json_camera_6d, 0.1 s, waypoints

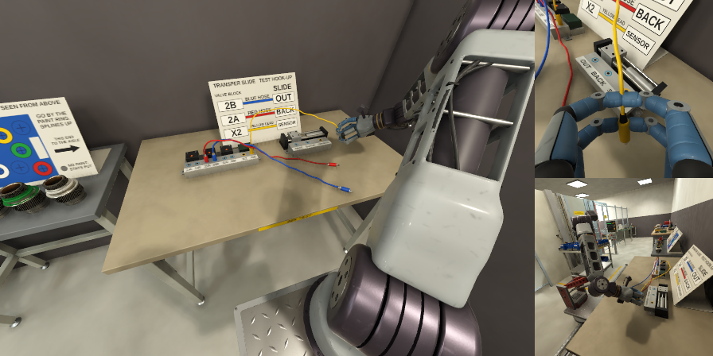R 313 -201 797, -70 9 71, 40 -77 49, 0, tips 19 -6 128, 18 4 128, -18 12 128, -18 -13 128. Base. Head -17 46. Camera 532, 0 -70 -72
{"arm": {"position": [0.313, -0.201, 0.797], "rotation": [-0.598, -0.627, -0.500, 0.399, -0.774, 0.492], "gripper": 0.000, "thumb": [0.019, -0.006, 0.128], "index": [0.018, 0.004, 0.128], "middle": [-0.018, 0.012, 0.128], "ring": [-0.018, -0.013, 0.128]}, "base": [0.000, 0.000, 0.000], "head": [-0.302, 0.800]}

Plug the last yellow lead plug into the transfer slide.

{"arm": {"position": [0.298, -0.211, 0.793], "rotation": [-0.357, -0.726, -0.588, 0.580, -0.666, 0.469], "gripper": 0.000, "thumb": [0.018, 0.012, 0.114], "index": [0.018, -0.023, 0.103], "middle": [-0.018, -0.018, 0.106], "ring": [-0.018, 0.017, 0.106]}, "base": [0.000, 0.000, -0.001], "head": [-0.303, 0.799]}
